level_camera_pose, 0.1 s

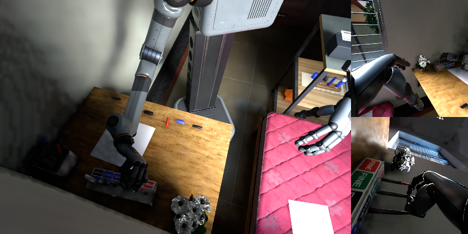R -154 622 107, -21 27 -94, 90 -32 -29, 0, tips 17 35 108, 25 54 109, 6 44 68, -13 42 60. L 357 489 245, -63 77 7, 33 18 92, 96, tips 17 13 122, 29 -106 123, 6 -107 125, -18 -107 121. Base. Camera 754, -1 86 51, 100 1 0
R462655277479527406590468471000t500500500i500500500m500500500r500500500 L589622311437577507533518592096t500500500i500500500m500500500r500500500 B500500500

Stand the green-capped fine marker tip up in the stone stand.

R462658277t501503499i500497498 L589622311437577508533518592096
